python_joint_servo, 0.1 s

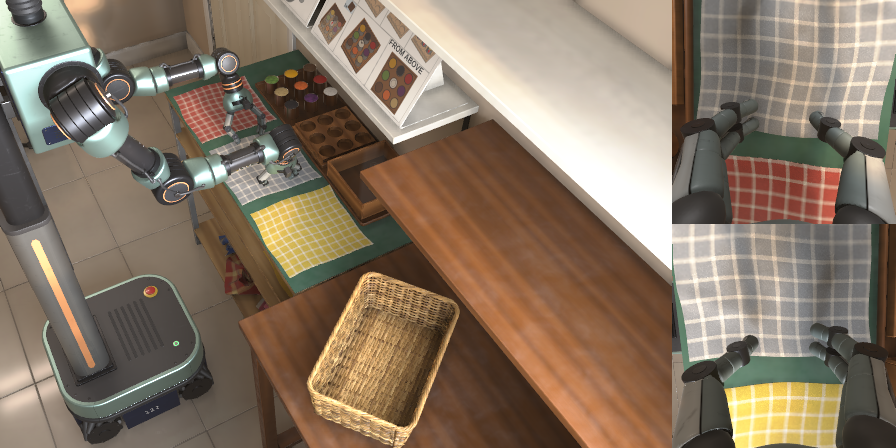R joints 21 -6 69 17 -85 0, 547 -103 34, 7 38 -92, 100 0 7, 57, tips 0 -38 146, 12 37 146, -12 37 146. L joints 22 -6 68 16 -85 0, 551 102 35, 7 -37 -93, -100 0 -8, 57, tips 0 37 146, 12 -36 147, -12 -36 147. Torso joints 800. Base. Camera -53 -1397 1484, 34 56 -76, 87 -50 3
right.servo_j([0.367, -0.101, 1.200, 0.290, -1.483, 0.007])
right.gripper.move(0.057)
right.move_thumb(0.000, -0.038, 0.146)
right.move_index(0.012, 0.037, 0.146)
right.move_middle(-0.012, 0.037, 0.146)
left.servo_j([0.382, -0.105, 1.182, 0.283, -1.478, 0.004])
left.gripper.move(0.057)
left.move_thumb(0.000, 0.037, 0.146)
left.move_index(0.012, -0.036, 0.147)
left.move_middle(-0.012, -0.036, 0.147)
torso.move(0.800)
base.move(0.000, 0.000, 0.000)

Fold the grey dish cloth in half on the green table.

right.servo_j([0.369, -0.100, 1.157, 0.292, -1.442, -0.006])
right.move_thumb(0.000, -0.037, 0.145)
right.move_index(0.012, 0.036, 0.146)
right.move_middle(-0.012, 0.036, 0.146)
left.servo_j([0.390, -0.098, 1.131, 0.291, -1.437, -0.010])
left.move_index(0.012, -0.037, 0.147)
left.move_middle(-0.012, -0.037, 0.147)
